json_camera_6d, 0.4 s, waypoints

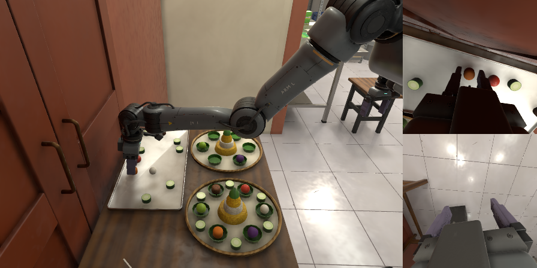R 817 -105 1264, 0 83 55, 97 -13 20, 94. L -248 118 948, -15 83 53, -9 -55 83, 39. Base. Camera 1462, 0 -83 -55
{"right": {"position": [0.817, -0.105, 1.264], "rotation": [-0.236, -0.537, 0.810, 0.972, -0.130, 0.197], "gripper": 0.094}, "left": {"position": [-0.248, 0.118, 0.948], "rotation": [-0.985, -0.076, -0.158, -0.091, -0.547, 0.832], "gripper": 0.039}, "base": [0.000, 0.000, 0.000]}

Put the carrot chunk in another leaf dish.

{"right": {"position": [0.817, -0.105, 1.264], "rotation": [-0.237, -0.537, 0.810, 0.972, -0.130, 0.197], "gripper": 0.094}, "left": {"position": [-0.248, 0.119, 0.949], "rotation": [-0.984, -0.075, -0.159, -0.091, -0.554, 0.827], "gripper": 0.023}, "base": [0.000, 0.000, 0.000]}
